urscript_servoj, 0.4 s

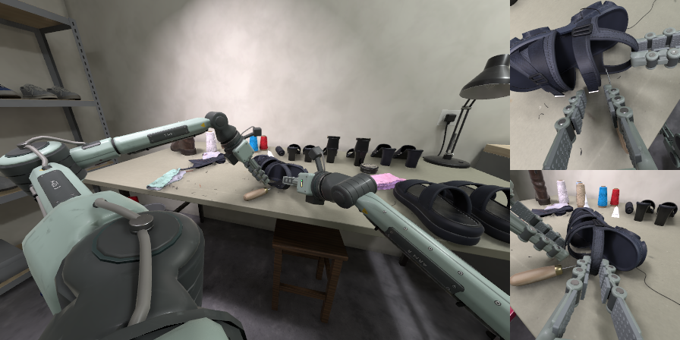R joints 70 -20 -72 77 -131 39 27, 451 472 56, 18 93 -33, 95 -26 -20, 15. L joints 82 122 -68 118 -78 65 3, 388 556 48, 59 1 -81, 7 -100 4, 32. Torso joints 166. Camera 112 82 286, 44 82 -36, 88 -47 0
servoj([1.2136, -0.3416, -1.2548, 1.3408, -2.2856, 0.6833, 0.4794]) # right
rq_move(222) # right
servoj([1.4316, 2.1256, -1.1877, 2.0580, -1.3689, 1.1388, 0.0496]) # left
rq_move(186) # left
set_torso([0.166])

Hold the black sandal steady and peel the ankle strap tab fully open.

servoj([1.2138, -0.3419, -1.2552, 1.3411, -2.2892, 0.6848, 0.4816]) # right
rq_move(255) # right
rq_move(221) # left
